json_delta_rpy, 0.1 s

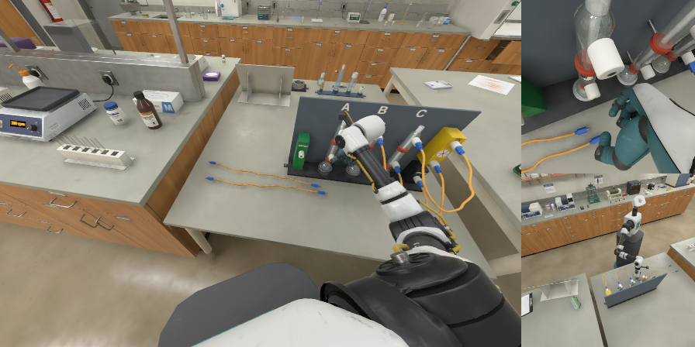R 453 -501 173, 13 42 -90, 22 -89 -39, 14, tips 17 26 106, 17 68 108, 7 44 74, -10 40 66, -22 39 59. Base. Head -19 49. Camera 76 -32 708, 61 -21 -77, -33 -94 0

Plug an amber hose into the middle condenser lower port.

{"arm": {"position": {"x": -4.1, "y": 3.8, "z": -14.5}, "rotation": {"roll": -2.5, "pitch": 0.8, "yaw": 3.0}}}
